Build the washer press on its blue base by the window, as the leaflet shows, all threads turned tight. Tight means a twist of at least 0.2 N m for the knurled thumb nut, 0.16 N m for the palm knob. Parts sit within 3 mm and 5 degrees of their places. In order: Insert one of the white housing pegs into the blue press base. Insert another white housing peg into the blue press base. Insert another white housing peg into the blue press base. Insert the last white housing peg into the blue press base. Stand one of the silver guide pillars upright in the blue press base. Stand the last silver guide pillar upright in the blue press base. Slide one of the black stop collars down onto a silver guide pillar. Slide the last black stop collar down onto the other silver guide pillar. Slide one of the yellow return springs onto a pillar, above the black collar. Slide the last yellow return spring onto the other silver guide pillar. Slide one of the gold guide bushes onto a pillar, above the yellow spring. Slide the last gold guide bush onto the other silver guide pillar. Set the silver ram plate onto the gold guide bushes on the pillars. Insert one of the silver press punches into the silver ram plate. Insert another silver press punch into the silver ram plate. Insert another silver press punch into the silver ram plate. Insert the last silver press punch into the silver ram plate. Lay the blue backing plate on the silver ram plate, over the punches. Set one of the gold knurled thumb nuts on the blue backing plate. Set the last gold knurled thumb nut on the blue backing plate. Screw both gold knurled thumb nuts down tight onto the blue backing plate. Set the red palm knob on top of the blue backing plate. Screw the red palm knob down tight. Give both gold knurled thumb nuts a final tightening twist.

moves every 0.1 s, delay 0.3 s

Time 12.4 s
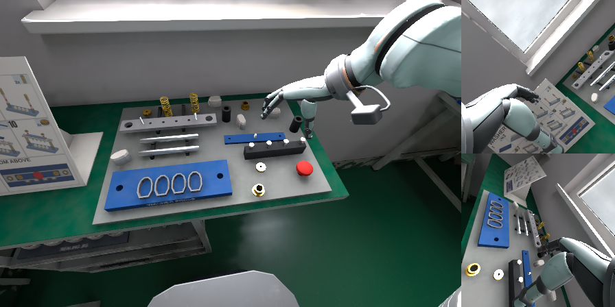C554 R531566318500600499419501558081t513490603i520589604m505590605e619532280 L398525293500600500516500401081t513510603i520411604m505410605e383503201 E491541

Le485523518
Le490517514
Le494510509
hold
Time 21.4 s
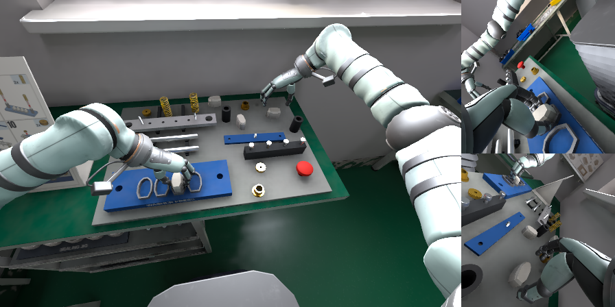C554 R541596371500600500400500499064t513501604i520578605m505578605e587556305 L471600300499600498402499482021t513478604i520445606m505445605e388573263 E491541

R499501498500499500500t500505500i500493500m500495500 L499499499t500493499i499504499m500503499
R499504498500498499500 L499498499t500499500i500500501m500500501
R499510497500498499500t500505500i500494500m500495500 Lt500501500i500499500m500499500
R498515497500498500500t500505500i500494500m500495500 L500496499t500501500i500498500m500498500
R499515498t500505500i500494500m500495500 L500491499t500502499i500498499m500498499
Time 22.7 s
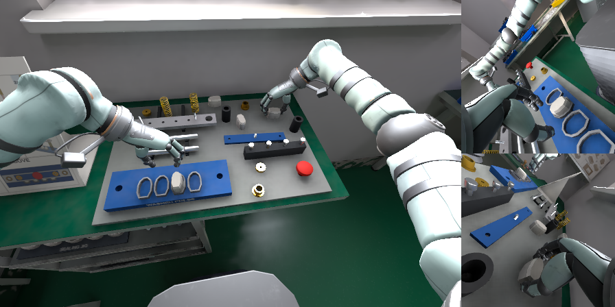C554 R540605371500600500400500496042t513510604i520565605m505564605e585561305 L463587308499600499402499482040t513487604i520434606m505435605e385565264 E491541

Rt501515498i500493499m500494498 L493502506
R500496498t501510499 L498502501
R499494497t501511499i499492499m500493499 L500500499
R496489493
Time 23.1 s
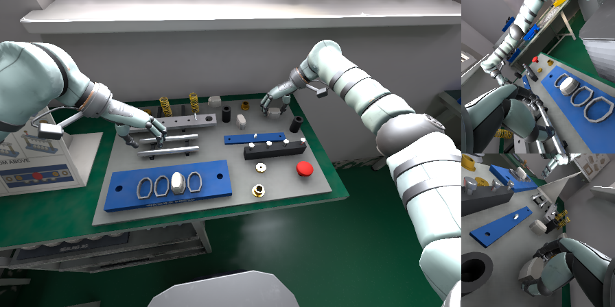C554 R540605371500600500400500496039t513513604i520565606m505563605e586561305 L454585317500600500402500481041t513487604i520434606m505434605e384562263 E491541

R490485487t501512499
R479483475
R469482463t501514498i499492499m500494498
R464484456500504500500t501515498
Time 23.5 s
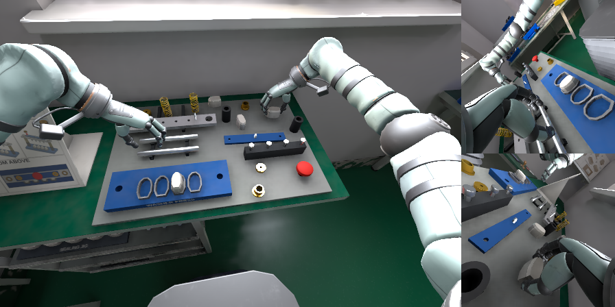C554 R539602369500600500400500496038t513512605i521564606m505561605e587560305 L453585318500600500402500481041t513487604i520434606m505434605e384563263 E491541

R461485454500511500500e515492493
R459487453499523500500
R459488452499534500500
R459490452500540501500
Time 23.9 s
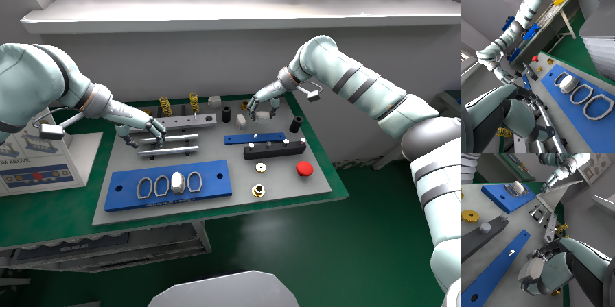C554 R525595353501600501400501501038t513512605i521564606m505561605e595559301 L453585318500600500402500481041t513487604i520434606m505434605e384563263 E491541

R460491452500542501500
R460492453499542501500
R460493454499543502500
R460496455500542502500
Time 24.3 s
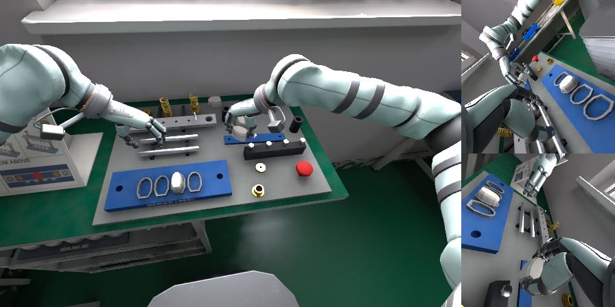C554 R507592333502600500414502551038t513512605i521564606m505561605e598552300 L453585318500600500402500481041t513487604i520434606m505434605e384563264 E491541

R461499456500540501500
R469504463500530500500
R478509473501517500500
R488510484500508501500
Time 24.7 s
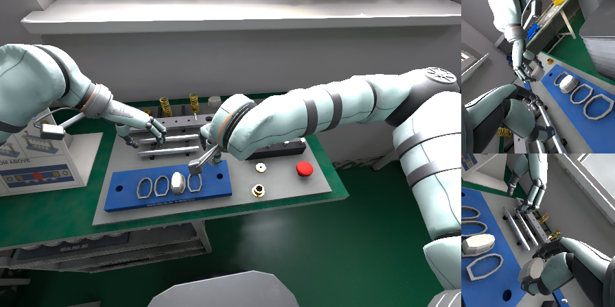C554 R490590312500600499461501592037t513512605i521564606m505561605e576543310 L453586318500600500402500481041t513487604i520434606m505434605e385563264 E491541

R496507493
R500504498
hold
hold
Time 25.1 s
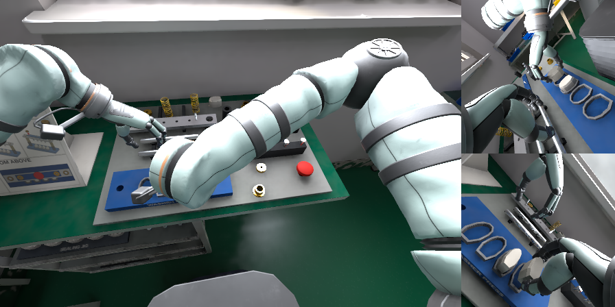C554 R481594303500600500484500599037t513512605i521564606m505561605e551535312 L454586318500600500402500481041t513487604i520434606m505434605e385563264 E491541

hold
hold
hold
hold
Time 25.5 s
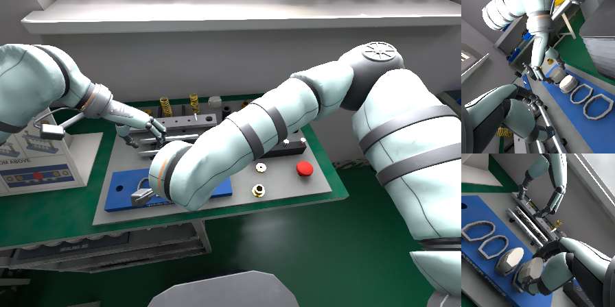C554 R481595302500600500483500599037t513512605i521564606m505561605e550536311 L453585318500600500402500481041t513487604i520434606m505434605e385563264 E491541

hold
hold
R502498499 L502498499
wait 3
R502499499
R502500499499501501500
R502502499498502501500
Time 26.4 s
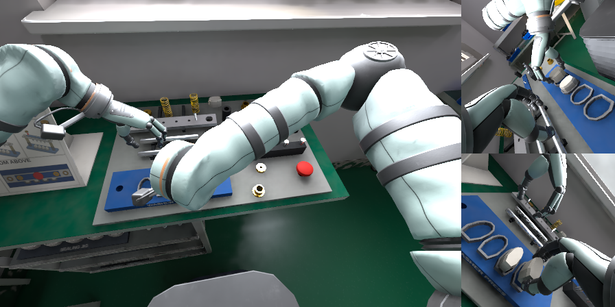C554 R481595302500600499483500599037t513512605i521564606m505561605e551536312 L454585318500600500402500481041t513487604i520434606m505434605e385563264 E491541

R503503499498501501500
R502504499
R501505499
R501506499
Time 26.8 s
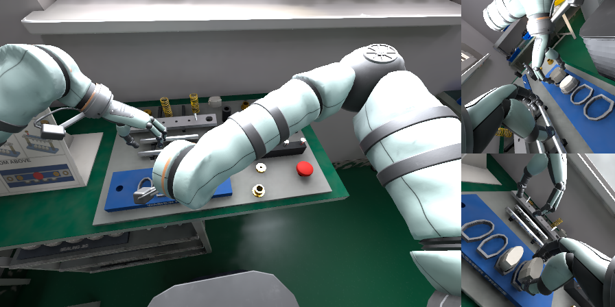C554 R482596302499600498485502599037t513512605i521564606m505561605e551536312 L454585318500600500402500481041t513487604i520434606m505434605e385563264 E491541

R501506499
hold
R501500499
hold
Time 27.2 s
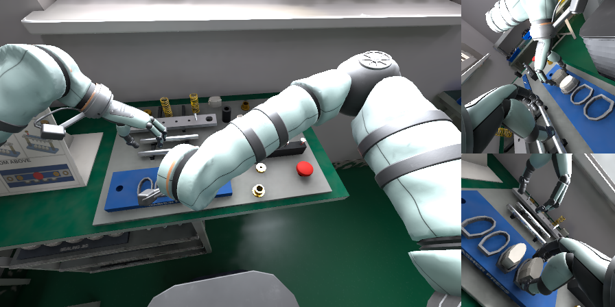C554 R482599302499600497485503599037t513513605i521564606m505561605e552539312 L454585318500600500402500481041t513487604i520434606m505434605e385563264 E491541

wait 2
Rt501507499i499496499m500497499 L503499503500498500500t500503500i500497499m500497500
R501498499t500501500i500500501m500499500 L506499509500494499500
R501497499t500499500i500501500m500501500 L513498521499484497500i500498500
R501496499t500499500i500501500m500502500 L519498534498473496500
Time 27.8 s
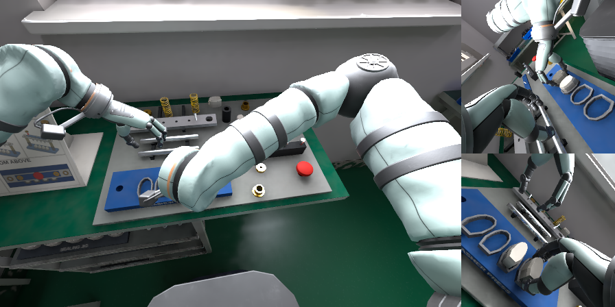C554 R482600303499600497485502599037t513512605i521564606m505561605e552540312 L454585318500600500402500481041t513487604i520434606m505434605e385563264 E491541

R501491499t500498500i500502500m500502500 L525499545498465495500
R503485499t500497500i500503500m500503500e504495500 L529500551499461494500
R509477500t500493500i500508500m500510500 L530501553500459493500
R516471502501500500500t500493500i499508500m500511500 L531501554501458493500
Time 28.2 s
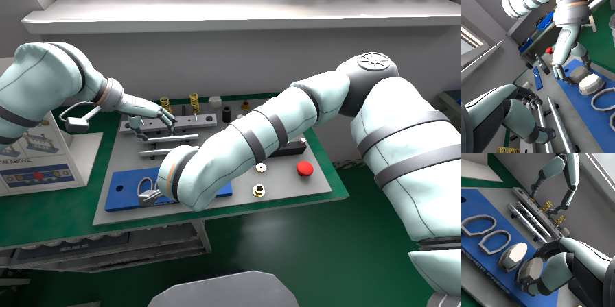C554 R482599302499600497485503599041t513511605i521566606m505563605e552539312 L459586327504600498409503458046t513490604i520431605m505431605e389563268 E491541

R526472503502500499500t500496500 L531502553503457494500e546503527
R532477503 L531504553504457494500
R526488502501500499500 L531506552505458494500
R517498501 L529509549505460495500
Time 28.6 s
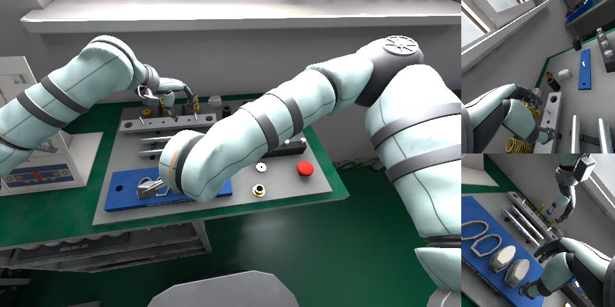C554 R485590303499600498485502599055t513505605i521573606m505572605e556532311 L471587351514599501450508414046t513490604i520431605m505431605e403563280 E491541

R508500501 L524512541505469497500
L518513530505480499500
L510510516503490500500
L504506505502496500500
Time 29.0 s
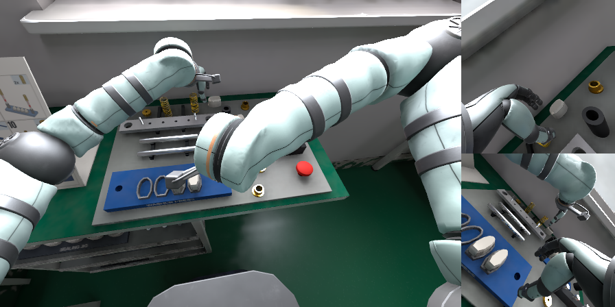C554 R496585304500600500485500599059t513503605i520575606m505575605e567528310 L484590375517597515511513401046t513490604i520431605m505431605e429562290 E491541

L501502501
hold
L499499498
hold
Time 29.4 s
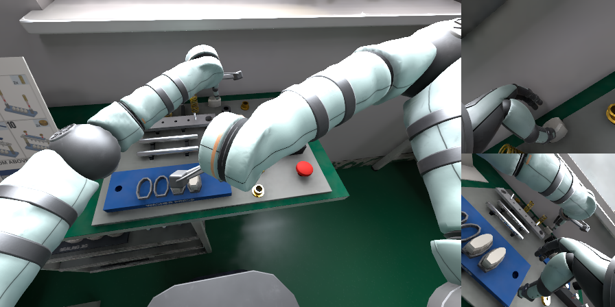C554 R497585305500600500485500599059t513503605i520575606m505575605e568528310 L490595384515597521530516406046t513490604i520431605m505431605e445560292 E491541

hold
hold
hold
hold
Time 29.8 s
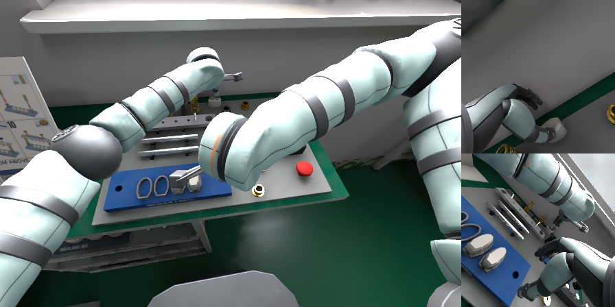C554 R497585305500600500485500599059t513503605i520575606m505575605e568528310 L489596384515596522530517406046t513490604i520431605m505431605e445561292 E491541

R499499498 L498498498
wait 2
R499498499
hold
Rt500498500i500503500m500502500 Lt500496500i500503500m500503500
L499501497500501500500t500494500i500505500m500505500
Ri500502499 L500504496500502500500i500505500m500505500
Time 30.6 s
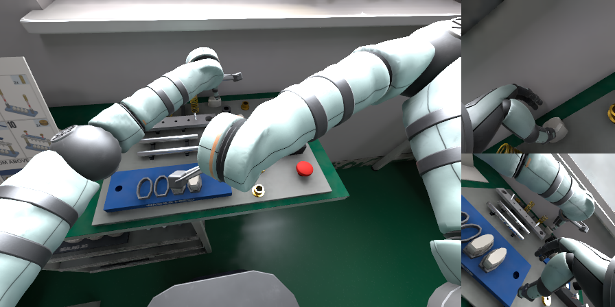C554 R496585304500600500485500599059t513503605i520575606m505575605e567528310 L489596384515596522530517406046t513490604i520431605m505431605e445561292 E491541

L500510496500503500500t500496500i500505500m500505500
L500515496500504500500t500497500i500505500m500505500
L500515496t500497500i500505500m500505500
L500512497t500497500i500505500m500505500
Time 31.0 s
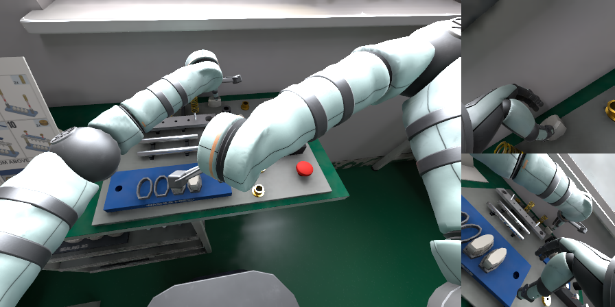C554 R496585305500600500485500599063t513502605i520577606m505577605e567528310 L489597384515596522528517405037t513485604i520436605m505436605e444562292 E491541

L500507498t500497500i500506500m500505500
Lt500496500i500506500m500505500
Li500506500m500505500
Lt500499500i500501500m500501500
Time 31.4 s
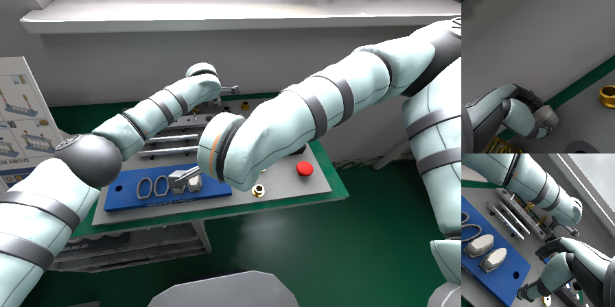C554 R496585305500600499485500599063t513502605i520578605m505577605e567528310 L489604383516596521525517405027t513482604i520442606m505442605e443565291 E491541

Lt500494499i499503499m500502499
Lt501489498i499505498m500504498
Lt501486497i499507498m500506498
hold
L499497498t501485497i499508498m499507498
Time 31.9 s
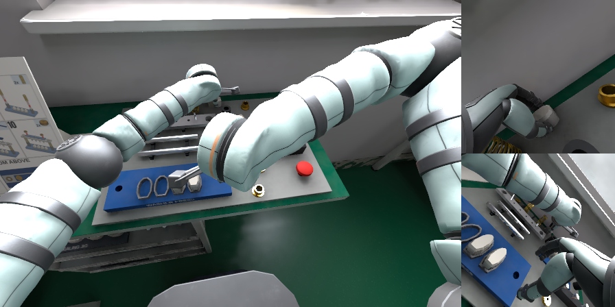C554 R496585305500600500485500599063t513502605i520578605m505577605e567528310 L489604383516596521525517405023t513481605i520446606m505445606e444565291 E491541

L499495498
L499485497t501486496
L497475493
L491468480e474495500
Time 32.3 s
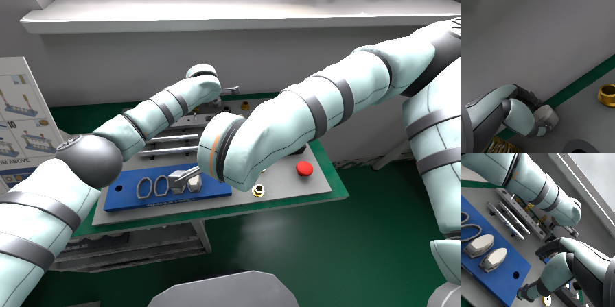C554 R496585305500600499485500599063t513502605i520578605m505577605e567528310 L489604383516596521525517405021t513480605i520446606m506446605e443565291 E491541

R500499499 L486464467e461499497
R500499502 L480469455500502499500e454505492
R502499508500500498500 L476478448499507500500e448509486
R506499523499498496500 L474486444499519500500e441508478
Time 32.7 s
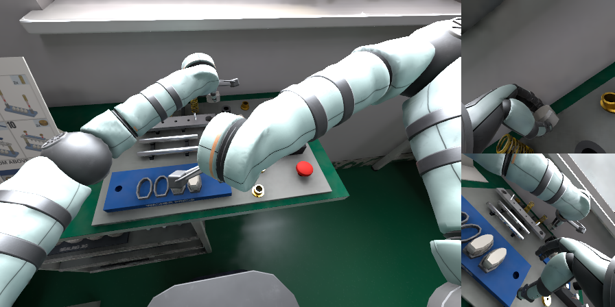C554 R496585304500600499485501599063t513502605i520578605m505577605e567528310 L487595379516596521525517405021t513480604i520446606m505446605e437564291 E491541

R510500538497497495500 L474492442499532500500
R513501550497497494500e522522498 L474495443499540500500
R516503556497496493500e517523498 L474499443499544501500
R517505559496496492500e509521500 L474501442499546501500
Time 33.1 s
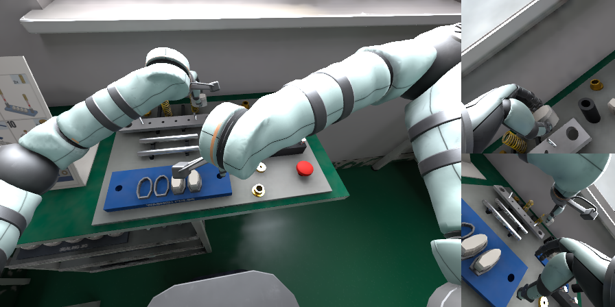C554 R498585310503600498483502599063t513502605i520578605m505577605e571530310 L478585358519596520512518402021t513480604i520447606m505446605e413567284 E491541

R517506559497496492500 L475503442498547500500
R516508556498496493500 L475505444498546499500e475505467
R515510551498497493500 L476506445499545499500
R511512538499498495500 L478509447499541499500
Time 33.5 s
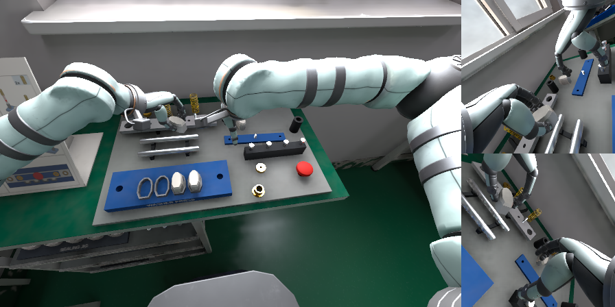C554 R505587334514599492479511597063t513502605i520578605m505577605e579539309 L467585332525597505450517415021t513480604i520447606m505446605e388567267 E491541

R507511524500499498500 L480511453499533499500
R503507511 L485512465499521500500
R501503503 L491512477499509500500
R501500500501500500500 L496508487
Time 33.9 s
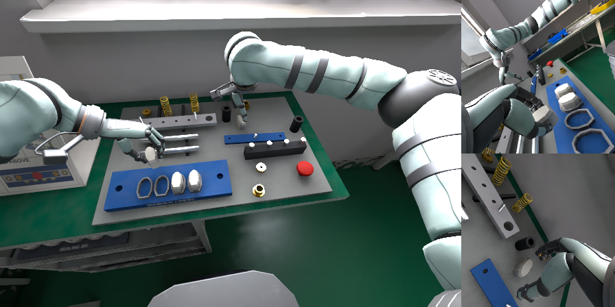C554 R511592356524596488476518595063t513502605i520578605m505577605e576545310 L457589307523597487409517463021t513480604i520447606m505446605e379569253 E491541

L499504495
L500501499
hold
L501499499
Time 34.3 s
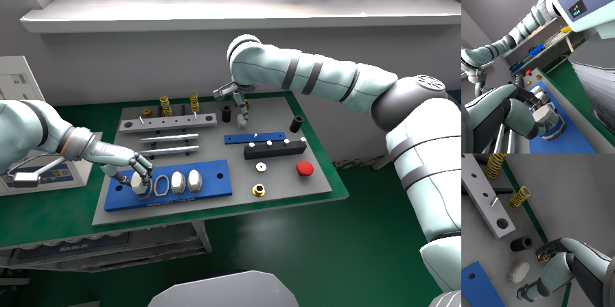C554 R512594360524596489476517595063t513502605i520578605m505577605e575546310 L452594297521596483403517481021t513480604i520447606m505446605e376570246 E491541

hold
hold
hold
hold
hold
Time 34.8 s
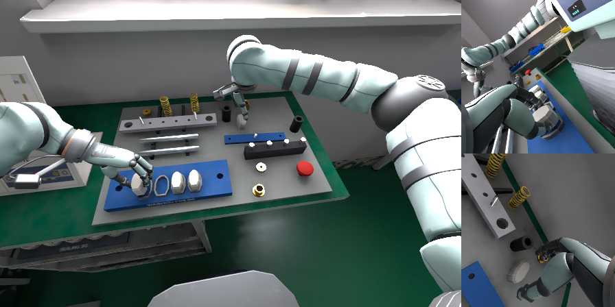C554 R512594360524596489476517595063t513502605i520578605m505577605e575546310 L451594296520596483403517481021t513480604i520447606m505446605e376571245 E491541

hold
L502499500
R502498499
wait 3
L501499499500500501500
L501499500500501502500
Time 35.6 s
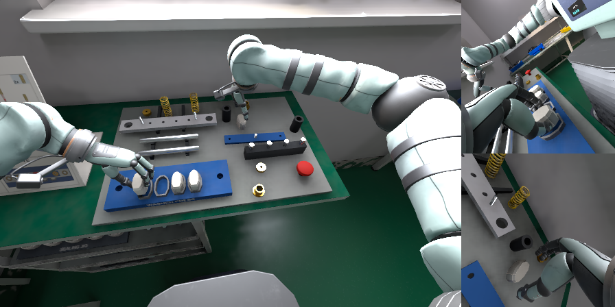C554 R512594360524596489476517595063t513502605i520578605m505577605e575546310 L452595297520596482403517481021t513480604i520447606m505446605e376571246 E491541

L502501500500501503500
L502502500501500503500
L501503499
L501505499
L501506499
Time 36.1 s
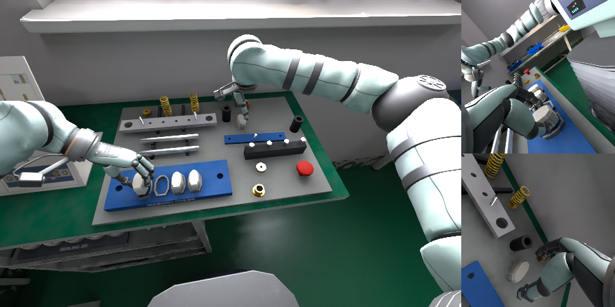C554 R512594360524596489476517595063t513502605i520578605m505577605e575546310 L452595297518597482403514482021t513480604i520447606m505446605e377570247 E491541

L501506499
hold
L500500499
hold
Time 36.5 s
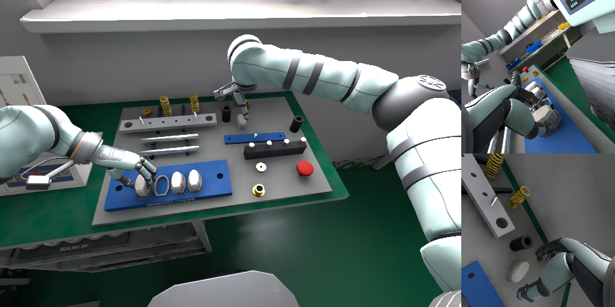C554 R512594360524596489476517595063t513502605i520578605m505577605e575546310 L452598297516597483403513482021t513480604i520447606m505446605e377572247 E491541

hold
Lt500485497
hold
hold
R500501498t500503500i500494500m500495500 L501498499t500493498i500504499m500503499
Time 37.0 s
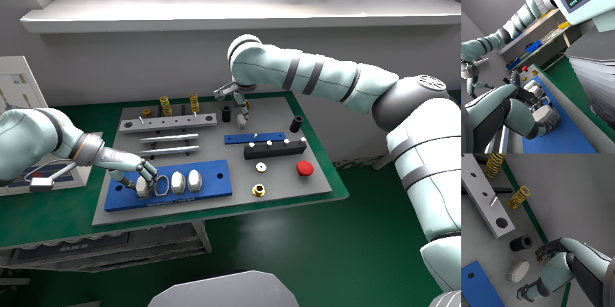C554 R512594360524596489476517595063t513502605i520578605m505577605e575546310 L452599297516597483403513481021t513480604i520447606m505446605e377572246 E491541

R501505497500499500500 L501497499t500500499i500501500m500501500
R501511497t500503500i500494500m500495500 Lt500501500i500499500m500499500
R501515497500499500500t500503500i500494500m500495500 L500496499t500501500i500498500m500498500
R501515497t500503500i500495500m500495500 L500491499t500501500i500497500m500497500
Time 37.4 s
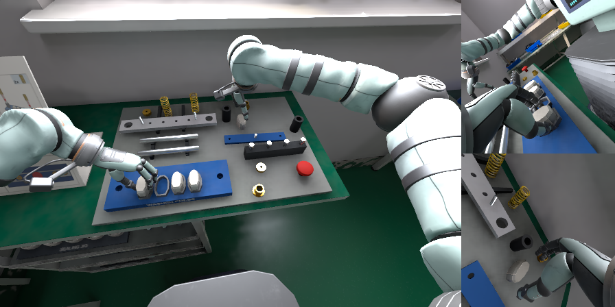C554 R512595359524596489476517595062t513502605i520576605m505576605e575547310 L452599297516597483403513481021t512480605i520447606m505446606e377572247 E491541

R501512498t500503500i500495500m500495500 L499485499500500501500t501502500i500497500m500497500
R501507499t500503500i500495500m500495500 L494477497503500503500t501507500i500490500m500491500
R501502499t500503500i500495500m500495500 L487472496506501506500t500506500i500490500m500491500
Rt500504500i500495500m500495500 L477472494509501509500t500503500
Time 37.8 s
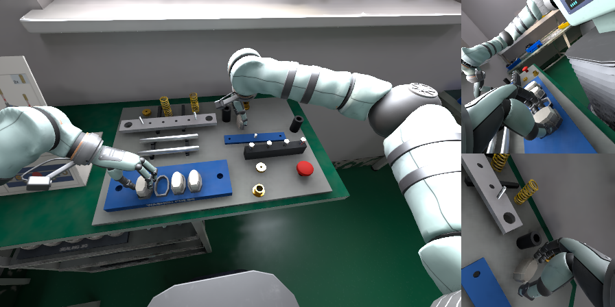C554 R512601359525596489474517595050t513506605i520568605m505569605e576550310 L452598297516597483403513481026t512482605i520444606m505444606e377571247 E491541

Rt500499500i500501500m500495500 L471478492510501510500
Rt500501500i500499500m500499500 L476488493508500507500
R500499499t500508500i500497500m500498499 L485497496504500504500
Rt500514499i499494499m500496498 L493500498502500502500
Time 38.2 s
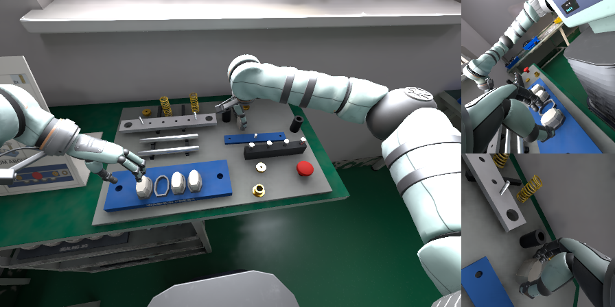C554 R512603359525596489474517595043t513508605i520563605m505564606e576551310 L445587296507599492402506483041t513488605i520434606m505435606e373561244 E491541

Rt501514498i499494499m500494498
R501497499t501515498i499493499m500493498
R501494499500499500500i499492499m500492498
R500485498500493500500
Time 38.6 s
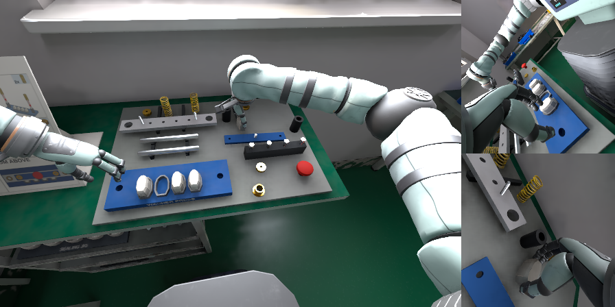C554 R512603359525596489474517595041t513509605i520562605m505563605e576552310 L437585295500600500401500483042t513488605i520433606m505434606e370556238 E491541

R498475495501485500500
R494464489500472500500
R489459483499461500500
R483460476500455500500
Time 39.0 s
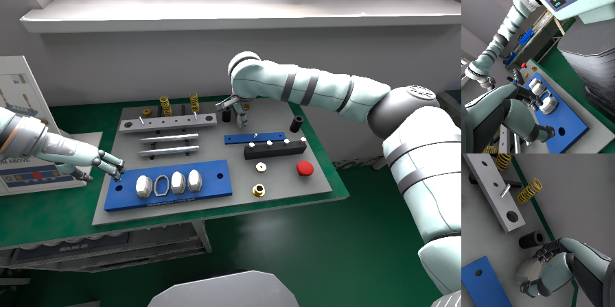C554 R512600358525596490470517594040t513510605i520562605m505562605e577550310 L437585294500600500401500483042t513488605i520433606m505434606e370556237 E491541

R477464470500453501500
R473470466499452501500 L500499500
R471477463499452500500
R470483461500452500500
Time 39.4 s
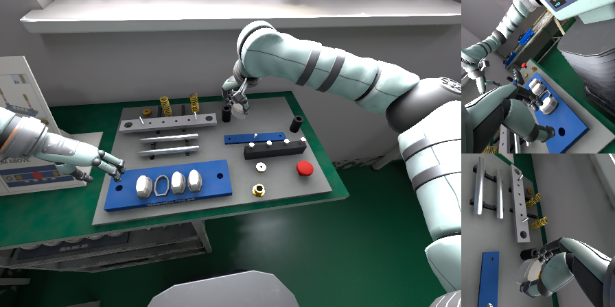C554 R507585352527596505426517565040t513509605i520562605m505562605e581546309 L437585294500600500401500483042t513488605i520433606m505434606e370556238 E491541

R468487459499452500500
R468492458499452500500
R468496458499452500500
R469501460499453500500
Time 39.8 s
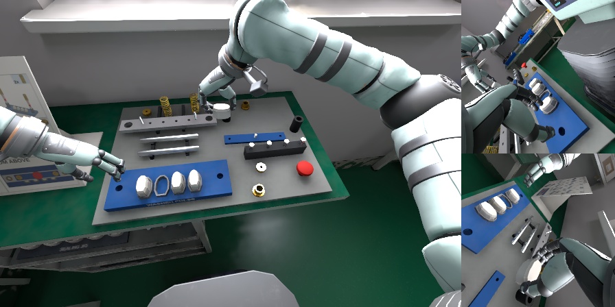C554 R494574337517596522402517498040t513509605i520562605m505562605e577545310 L437585295500600500401500483042t513488605i520433606m505434606e370556238 E491541

R469505460499452500500
R470511462499452501500e453515498
R472517464500454501500e452516494
R476524469500457500500e456516491
